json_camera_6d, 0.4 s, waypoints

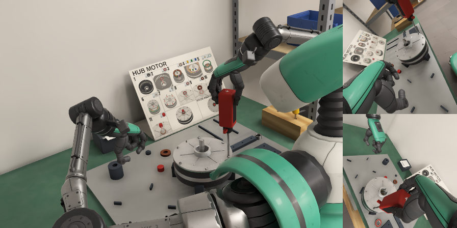R 156 -40 981, 10 86 50, -89 -14 43, 36, tips 14 21 124, 20 72 125, 4 72 125, -13 69 122, -28 83 110. L -107 124 972, 10 88 46, -62 42 -67, 16, tips 17 -25 106, 17 -69 108, 6 -44 74, -10 -40 66, -21 -39 60. Base. Camera 742, -9 -88 -46
{"right": {"position": [0.156, -0.040, 0.981], "rotation": [-0.438, 0.495, -0.750, -0.893, -0.142, 0.428], "gripper": 0.036, "thumb": [0.014, 0.021, 0.124], "index": [0.020, 0.072, 0.125], "middle": [0.004, 0.072, 0.125], "ring": [-0.013, 0.069, 0.122], "little": [-0.028, 0.083, 0.110]}, "left": {"position": [-0.107, 0.124, 0.972], "rotation": [0.782, 0.218, -0.584, -0.615, 0.418, -0.668], "gripper": 0.016, "thumb": [0.017, -0.025, 0.106], "index": [0.017, -0.069, 0.108], "middle": [0.006, -0.044, 0.074], "ring": [-0.010, -0.040, 0.066], "little": [-0.021, -0.039, 0.060]}, "base": [0.000, 0.000, 0.000]}

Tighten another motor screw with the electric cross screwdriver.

{"right": {"position": [0.157, -0.033, 0.985], "rotation": [-0.446, 0.494, -0.747, -0.889, -0.144, 0.436], "gripper": 0.020, "thumb": [0.016, 0.063, 0.107], "index": [0.020, 0.047, 0.117], "middle": [0.004, 0.059, 0.121], "ring": [-0.011, 0.059, 0.119], "little": [-0.028, 0.082, 0.110]}, "left": {"position": [-0.107, 0.124, 0.973], "rotation": [0.782, 0.218, -0.584, -0.616, 0.418, -0.668], "gripper": 0.016, "thumb": [0.017, -0.025, 0.106], "index": [0.017, -0.069, 0.108], "middle": [0.006, -0.044, 0.074], "ring": [-0.010, -0.040, 0.066], "little": [-0.021, -0.039, 0.060]}, "base": [0.000, 0.000, 0.000]}
